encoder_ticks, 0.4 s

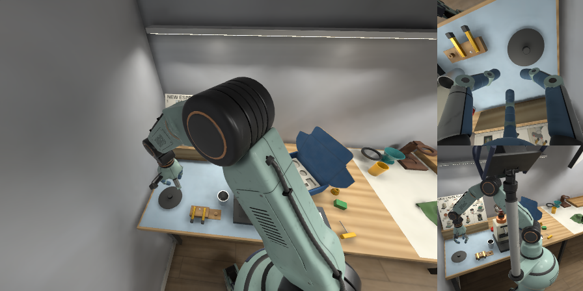R joints -32 32 99 -5 45 17, 429 277 961, 0 0 -100, 95 32 0, 42, tips 0 -29 147, 25 14 147, -25 14 146. Torso joints 304. Base. Camera 47 187 1557, 66 -20 -72, -29 -96 0
1678,2408,3169,1996,2562,2239,42,0,-29,147,25,14,147,-25,14,146,304,0,0,2048

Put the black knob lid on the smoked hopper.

1640,2555,3082,1986,2498,2177,42,0,-29,147,25,14,147,-25,15,146,304,0,0,2048
